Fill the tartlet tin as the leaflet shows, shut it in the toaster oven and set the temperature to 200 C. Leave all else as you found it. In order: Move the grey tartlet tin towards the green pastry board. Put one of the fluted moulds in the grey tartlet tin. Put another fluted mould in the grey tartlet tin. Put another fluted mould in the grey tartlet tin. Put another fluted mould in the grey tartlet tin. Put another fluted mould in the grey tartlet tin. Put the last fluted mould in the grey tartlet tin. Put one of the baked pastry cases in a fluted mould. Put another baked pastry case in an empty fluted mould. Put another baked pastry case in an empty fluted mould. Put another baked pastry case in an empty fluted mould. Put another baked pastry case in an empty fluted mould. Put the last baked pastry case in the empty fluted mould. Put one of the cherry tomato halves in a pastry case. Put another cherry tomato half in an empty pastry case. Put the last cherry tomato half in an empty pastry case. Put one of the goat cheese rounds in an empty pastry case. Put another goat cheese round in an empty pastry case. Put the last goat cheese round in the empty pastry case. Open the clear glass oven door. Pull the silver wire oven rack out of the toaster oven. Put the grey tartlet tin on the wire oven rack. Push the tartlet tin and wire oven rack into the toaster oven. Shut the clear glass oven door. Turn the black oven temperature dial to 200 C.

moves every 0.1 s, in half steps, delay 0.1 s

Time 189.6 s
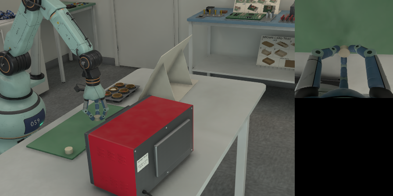C523 R434673616500600499584500555027t500480647i519511646m481511646e380550648

R530500603i493494497
R528500600
R528500600
R530500603
R529500605t500505498i494495497m505498498
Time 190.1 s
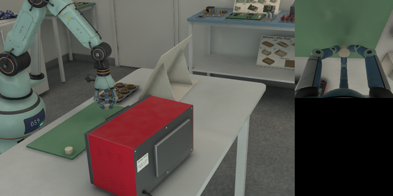C523 R442673644500600499584501555026t500480647i519511647m482511646e383549658

R530500603i493495497
R530500601t500506498m506497498
R528502602
R528500602
R528500602
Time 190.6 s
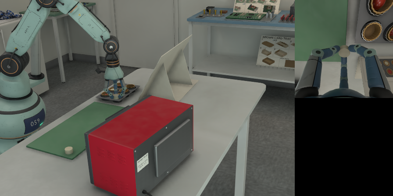C523 R450673672500600499584501555026t500480647i519511647m482511646e388551668

R529500605t500505498i494496497m504497498
R530500603t500504498i495496498m503498498
R528500600t500505498i494496497m504497498
R528504602i493495497m505497498
R527506597t500504499i495496498m503498499
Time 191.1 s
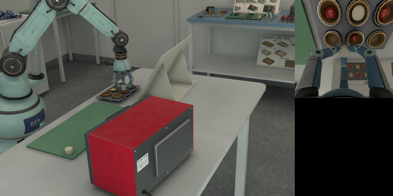C523 R458673700500600499584501555026t500480647i519511647m481511646e394557680

R525506588t500504498
R521506571t500505498m504498498
R512504544
R505502519
R501502507m503498499
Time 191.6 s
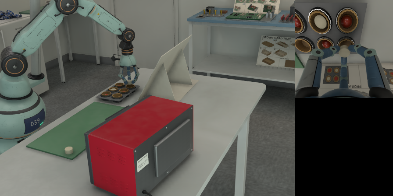C523 R463675719500600499584501555027t500480647i519511647m482511646e399563688

hold
hold
hold
R500510500
R500520500
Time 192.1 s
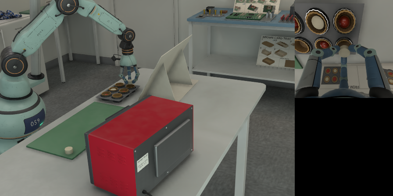C523 R463675720500600500584500555027t500480647i519511647m481511646e399563688

R502520501
R500514500t500503499i496497498m503499499
R500508500t500501500i499499500m501499500
Rt500499500i501501500m499501500
Rt500497500i503502500m497502500
